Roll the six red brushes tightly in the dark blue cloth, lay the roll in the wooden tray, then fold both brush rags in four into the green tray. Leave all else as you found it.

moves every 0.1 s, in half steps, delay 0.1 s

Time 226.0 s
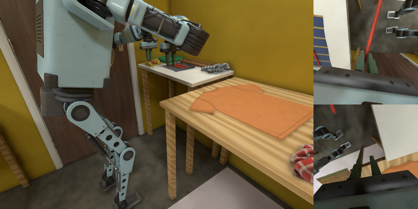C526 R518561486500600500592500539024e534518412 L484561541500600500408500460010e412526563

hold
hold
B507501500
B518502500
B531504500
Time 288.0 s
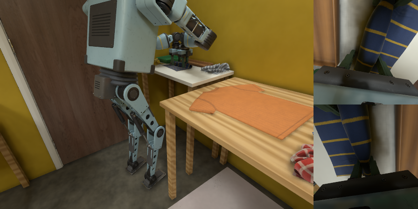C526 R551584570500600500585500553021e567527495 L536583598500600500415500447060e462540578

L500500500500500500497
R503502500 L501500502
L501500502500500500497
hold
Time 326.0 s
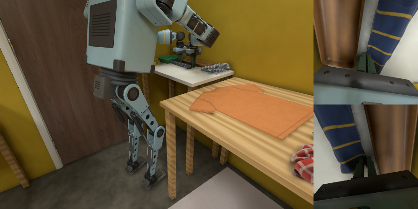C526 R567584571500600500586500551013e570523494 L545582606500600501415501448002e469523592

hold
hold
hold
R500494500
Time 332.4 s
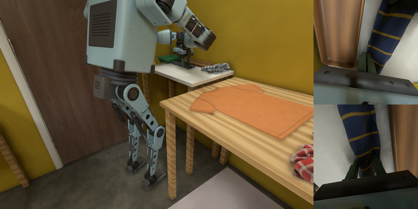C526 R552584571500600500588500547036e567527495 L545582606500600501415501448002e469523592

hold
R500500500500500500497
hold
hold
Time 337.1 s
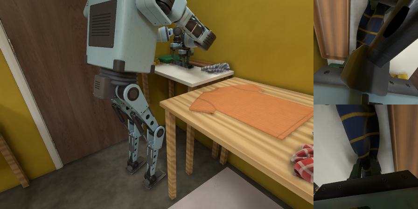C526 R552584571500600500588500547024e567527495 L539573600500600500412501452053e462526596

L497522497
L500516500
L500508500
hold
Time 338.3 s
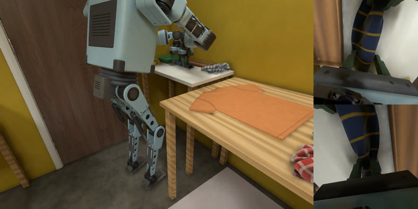C526 R552584571500600500588500547024e567527495 L538580599500600500412500453053e461529594

L502512499
L502510499
L501506502
hold
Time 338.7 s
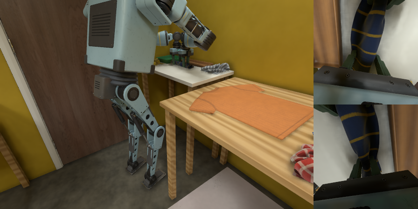C526 R552584571500600500588500547024e567527495 L538582599500600500412500453053e461529594

hold
L500500500
hold
hold
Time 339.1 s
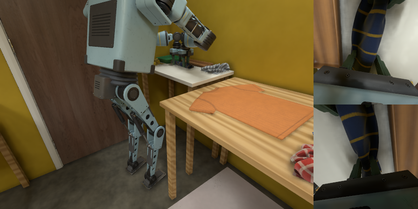C526 R552584571500600500588500547024e567527495 L538583599500600500412500453053e461529594

L500500500500500500497
hold
L500502500500500500497
hold
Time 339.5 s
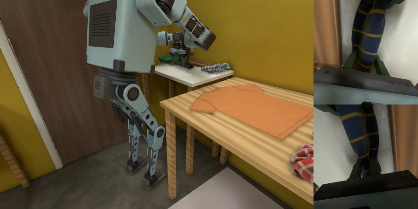C526 R552584571500600500588500547024e567527495 L538583599500600500412500453050e461529594

L500500500500500500497
hold
L500500500500500500497
hold
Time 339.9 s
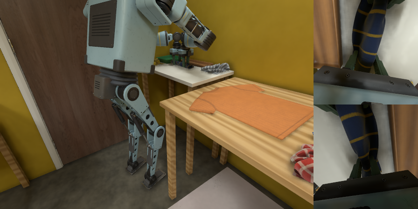C526 R552584571500600500588500547024e567527495 L538583599500600500412500453044e460529594

L500500500500500500497
hold
L500500500500500500497
hold
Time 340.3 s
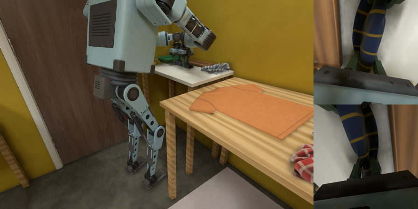C526 R552584571500600500588500547024e567527495 L538583599500600500412500453038e460529594

hold
hold
L500500500500500500497
L500500500500500500496
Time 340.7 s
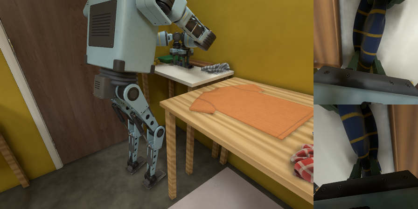C526 R552584571500600500588500547023e567527495 L538583599500600500412500453036e460529594

hold
hold
L500502500500500500497
L500502500500500500496
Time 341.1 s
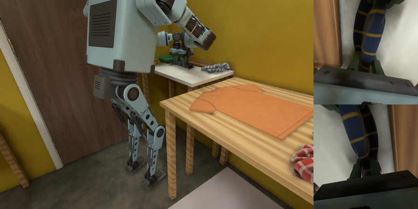C526 R552584571500600500588500547023e567527495 L538583599500600500412500453032e460529594

hold
R500500500500500500497 L500500500500500500503
R500500500500500500496 L500500500500500500497
R502502499500500500509 L500500500500500500497
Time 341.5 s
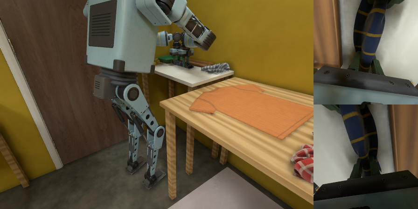C526 R552584571500600500588500547022e567527495 L538583599500600500412500453031e460529594

L501500502500500500497
R500502500
hold
L500500500500500500497
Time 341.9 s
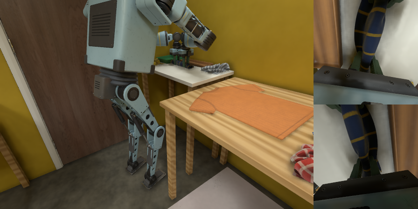C526 R552584570500600500588500547022e567527495 L538583599500600500412500453025e460529594

L500500500500500500496
hold
hold
hold
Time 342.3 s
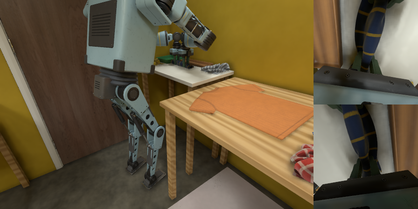C526 R552584570500600500588500547022e567527495 L538583599500600500412500453022e460529594

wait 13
R501498502 L500498500
R501494502e506492500 L500494500
R500488500 L500488500
R502486499 L502484499500500500497
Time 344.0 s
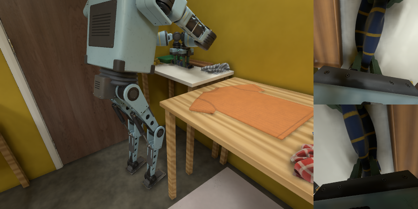C526 R552583571500600500588500547022e567526495 L538581599500600500412500453022e460529594

R504484499500498500500 L500484497500500500496
R504484499 L502486496500498500509
R503486497500496500500 L500486494498496501497
R505486496500496500500 L500486494500496500500
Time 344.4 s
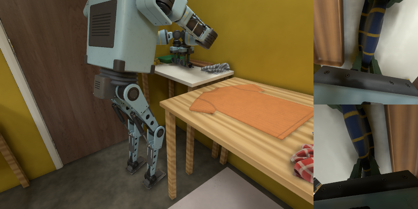C526 R553580570500600500588500548022e568525495 L538578598500600500412500452021e461528594

R505486496500496500500 L502486493500496500500
R506486498500496500500 L502486493500496500496
R507486496500496500500 L502486493500496500509
R507486496500496500500 L502486493
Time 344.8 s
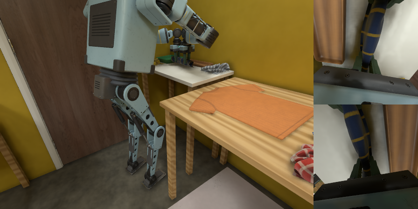C526 R555577569500600500586500551022e570524494 L538575597500600500414500449019e461528594

R507486496500496500500 L502486493498498501500
R506486498500496500500 L502486496500496500500
R504488499500496500500 L502490496
R503492497 L500492497500498500500
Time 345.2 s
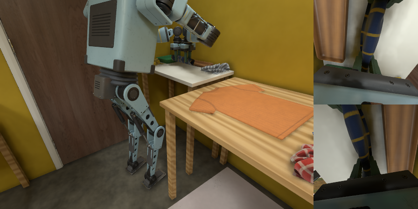C526 R556574569500600500584500554022e571522494 L539572596500600500415500447020e462527594

R502496499500498500500
hold
hold
hold
R504500502 L504500502
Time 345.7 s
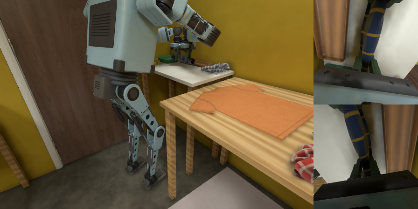C526 R556573569500600500584500554022e572522494 L539572595500600500416500446019e462527594

R510502502502500499500 L510500502502500499500
R514502501502500496500 L514500501503500497500
R518502500502500496500 L518502500503502495500
R521500503503500495500 L520502502503502495500
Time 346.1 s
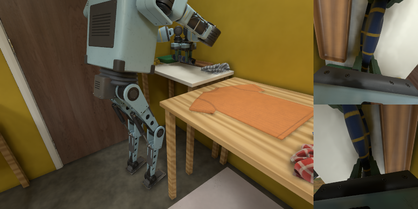C526 R558573569501600501584499554022e572522493 L541572596501600501416501446020e463527594

R521502503505500496500 L521502503502500496500
R521502503505500496500 L521500503502500496500
R519502505502500496500 L518500503503500495500
R519500505502500496500 L519500505503500495500
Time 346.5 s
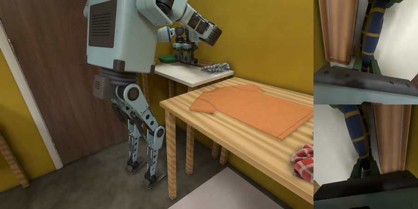C526 R563574570504600503584495554022e573521492 L545572596504600503416505446019e466525592

R518500503503500495500 L521502503503500497500
R521502503503500495500 L521502503503502497500
R519502505503500497500 L519502505503502495500
R519500507503500497500 L519502505503500495500
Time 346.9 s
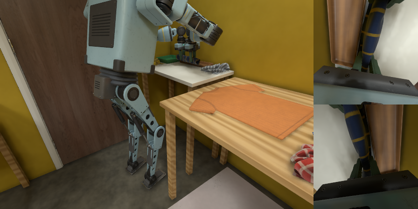C526 R567574570508600505584491554022e574521492 L550572597507600505416509446019e469524591

R519500507502500496500 L518500506
R519502507502500496500 L518500506500500497500
R519502507 L519502507502500496500
R518502509503500497500 L519502507
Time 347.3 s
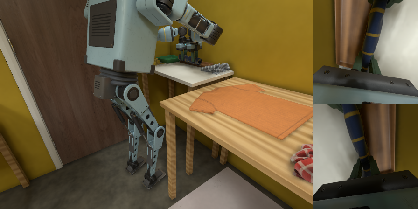C526 R572575572510599507583488554022e574520492 L554573599511599507417512446019e472522589

R518500509503500497500 L518500509503500497500
R518502509502500496500 L519500507502502496500
R518502509 L519502507502502496500
R518502509503500497500 L518502509502500496500
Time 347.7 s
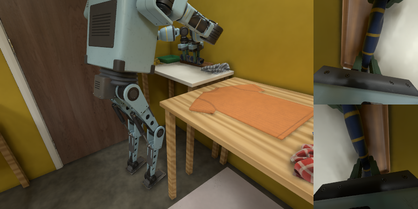C526 R576575574513599508583485554022e574519493 L559573601513599508417515447019e475520588

R518504509503500497500 L516504507503500497500
R515508508 L516508507
R514510507 L515510508
R512510508 L514510507
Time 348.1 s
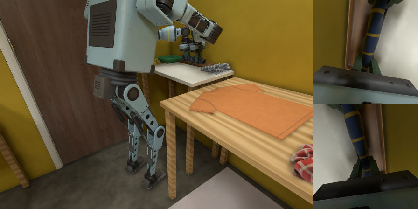C526 R579576575514599509583483553022e574519493 L562574602514599510417517447020e478518586

R512512508 L512512508
R512512508 L511512507
R512512508 L511512507
R511512509 L514512507
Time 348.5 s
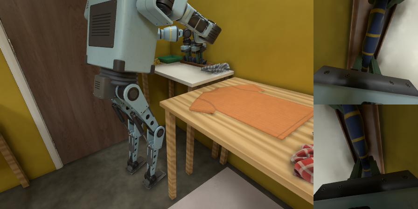C526 R582579577514599509583483554022e572519496 L565577604514599509417517447020e483514582

R511512509 L512512508
R509510505 L509510505
R507506505 L507506505
R503504503 L503504503
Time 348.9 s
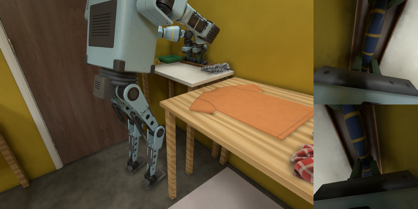C526 R584581578514599509583483554022e571519497 L567579605514599509417517447019e488509577

hold
hold
hold
hold
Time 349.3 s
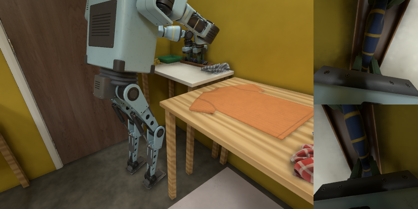C526 R584582579514599509583483554022e571519498 L567580606514599510417517447020e488508576

hold
hold
hold
hold
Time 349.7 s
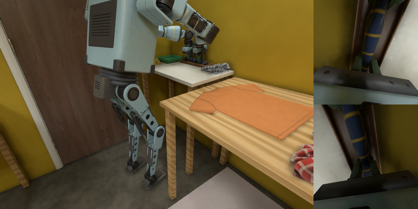C526 R584582579514599509583483554022e571519498 L567580606514599510417517447020e488508576

hold
hold
hold
hold
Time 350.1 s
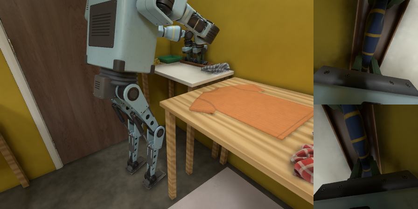C526 R584582579514599509583483554022e571519498 L567580606514599510417517447020e488508576

hold
hold
hold
hold
hold
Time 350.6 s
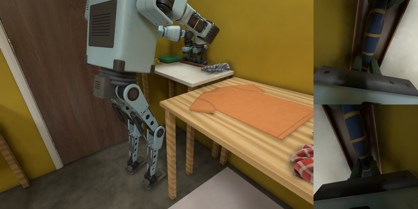C526 R584582579514599509583483554022e571519498 L567580606514599510417517447020e488508576

hold
hold
hold
hold
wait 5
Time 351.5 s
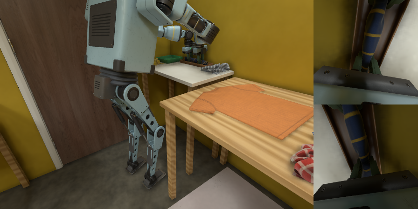C526 R584582579514599509583483554022e571519498 L567580606514599510417517447020e488508576

hold
hold
hold
hold
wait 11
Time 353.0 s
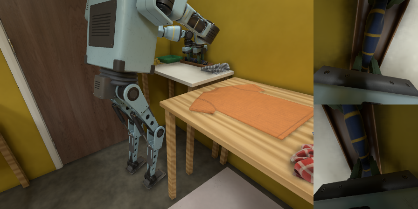C526 R584582579514599509583483553022e571519498 L567580606514599510417517447020e488508576

hold
hold
hold
hold
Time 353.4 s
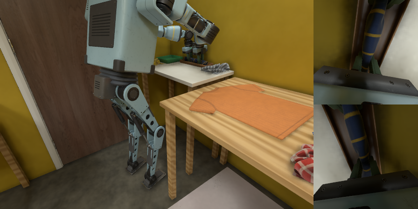C526 R584582579514599509583483553022e571519498 L567580606514599510417517447020e488508576

hold
hold
hold
hold
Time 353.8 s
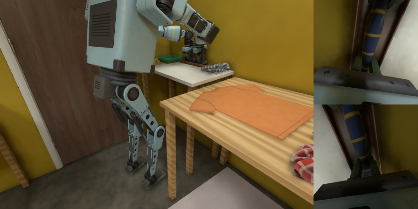C526 R584582579514599509583483554022e571519498 L567580606514599510417517447020e488508576

hold
R501504502 L502504499
R501506502 L502508499
hold
hold
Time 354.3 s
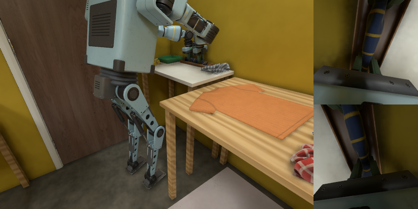C526 R585582579514599509583483554022e571519498 L567580606514599510417517447020e489507575

R500504500
hold
hold
L497504500
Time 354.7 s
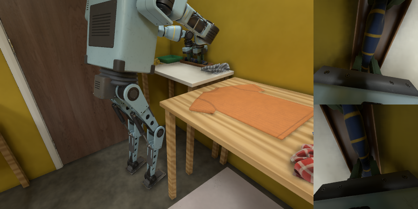C526 R585582579514599509583483554022e571519498 L568580606515598510417518447020e490507575

R500502500500500500510 L498504501499498498510
L501504502
R501502502 L501502502500500500497
R504496502500500500497 L503494500500502500497
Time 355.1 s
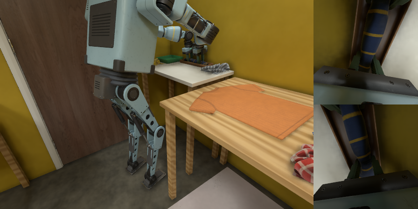C526 R585583579514599509583483554032e571519498 L567581606515598509417517446030e489508575

R504498502 L500498500500500500504
hold
R501500502
hold
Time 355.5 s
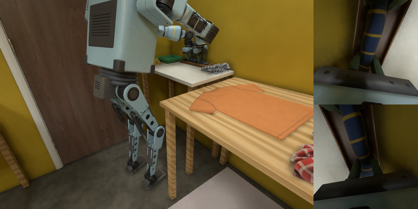C526 R585582579514599509583483554029e571519498 L568580606515598510417518447030e490507574

hold
R500500500500500500503
hold
R500500500500500500497
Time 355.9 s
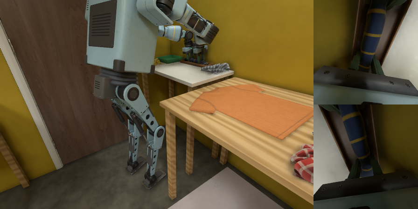C526 R585582579514599509583483554032e571519498 L568580606515598510417518447030e490507574

hold
hold
hold
hold
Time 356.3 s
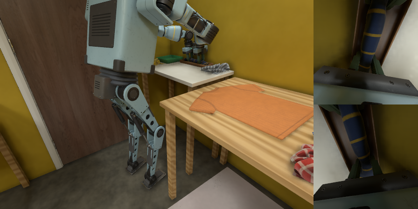C526 R585582579514599509583483554029e571519498 L568580606515598510417518447030e490507574

hold
hold
R500500500500500500503
hold
R500500500500500500497
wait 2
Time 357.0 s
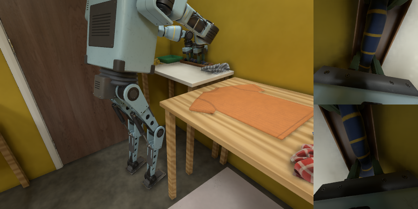C526 R585582579514599509583483554029e571519498 L568580606515598510417518447030e490507574

hold
hold
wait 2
R500500500500500500503
hold
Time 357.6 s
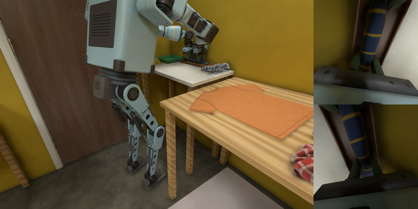C526 R585582579514599509583483554029e571519498 L568580606515598510417518447030e490507574

R500500500500500500497
hold
hold
hold
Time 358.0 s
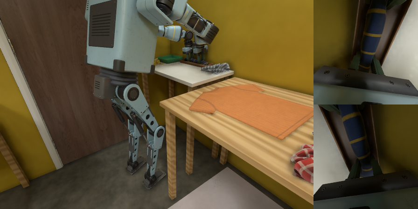C526 R585582579514599509583483554029e571519498 L568580606515598510417518447030e490507574

hold
hold
R500500500500500500503
hold
R500500500500500500497
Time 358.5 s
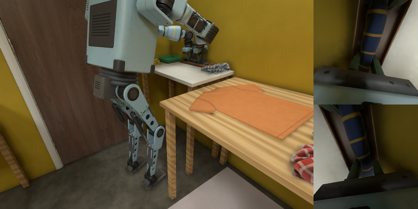C526 R585582579514599509583483554032e571519498 L568580606515598510417518447030e490507574

hold
hold
hold
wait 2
R500500500500500500503
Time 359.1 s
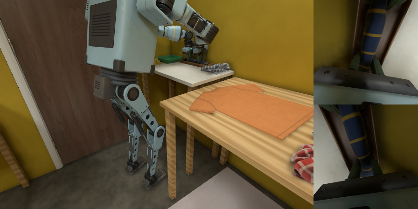C526 R585582579514599509583483554029e571519498 L568580606515598510417518447030e490507574

hold
R500500500500500500497
hold
hold
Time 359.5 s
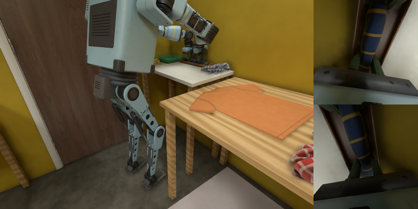C526 R585582579514599509583483554029e571519498 L568580606515598510417518447030e490507574

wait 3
R500500500500500500503
hold
hold
R500500500500500500506 L500500500500500500503
hold
R499498498500500500507 L498498501500500500505
R499494498 L497494500
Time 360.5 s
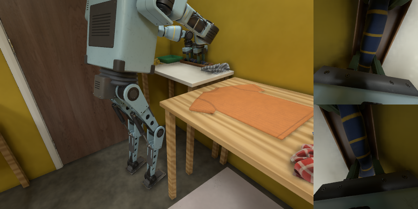C526 R585582579514599509583483554037e571519498 L568580606515598510417518447036e490507574

R496488498 L496488498
R496482498 L497482497
R497480497500500500504 L496480498500500500505
R497480497 L496482498
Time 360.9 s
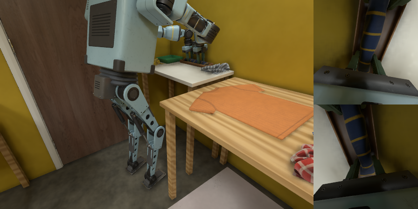C526 R585579579514599509583483554041e571518498 L567577605515598510417518447041e486510579

R497482497 L496482498
R497482500 L497480497
R499482498500500500503e509488498 L497482497500500500503
R496482495 L497482497
